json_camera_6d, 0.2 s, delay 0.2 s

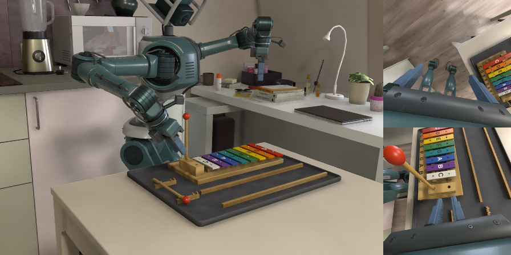R -36 64 1211, 46 68 57, 64 19 -74, 20. L 284 -215 1676, -2 97 26, -14 25 -96, 110. Base. Camera 1334, 2 -97 -26
{"right": {"position": [-0.036, 0.064, 1.211], "rotation": [0.616, -0.706, 0.349, 0.642, 0.192, -0.743], "gripper": 0.020}, "left": {"position": [0.284, -0.215, 1.676], "rotation": [0.990, 0.057, -0.132, -0.142, 0.254, -0.957], "gripper": 0.110}, "base": [0.000, 0.000, 0.000]}

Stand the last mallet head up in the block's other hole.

{"right": {"position": [-0.041, 0.080, 1.191], "rotation": [0.876, -0.430, 0.220, 0.344, 0.237, -0.908], "gripper": 0.020}, "left": {"position": [0.284, -0.214, 1.677], "rotation": [0.990, 0.057, -0.132, -0.142, 0.253, -0.957], "gripper": 0.110}, "base": [0.000, 0.000, 0.000]}
